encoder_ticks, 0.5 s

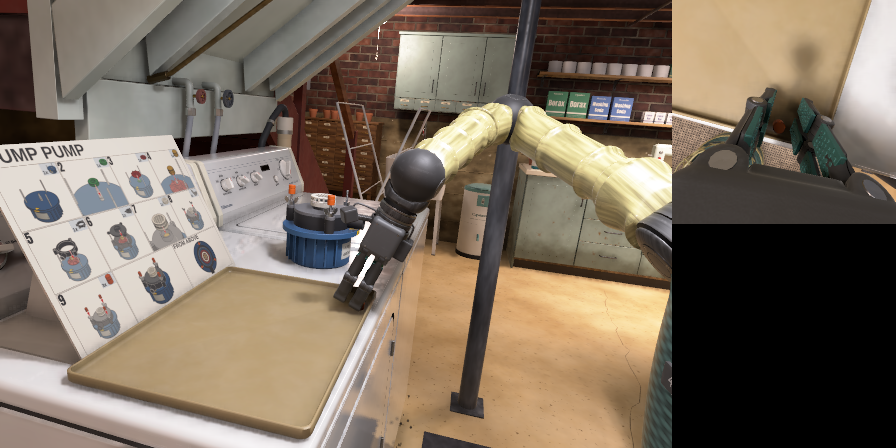R joints 137 67 45 140 78 72 78, 564 -293 35, 38 -5 -92, -13 -99 0, 31. Torso joints 561. Camera 539 472 342, 8 -97 -24, -99 -10 7
3608,2809,2561,3639,2938,2862,2939,31,561

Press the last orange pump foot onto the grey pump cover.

3606,2809,2560,3639,2935,2860,2940,6,561
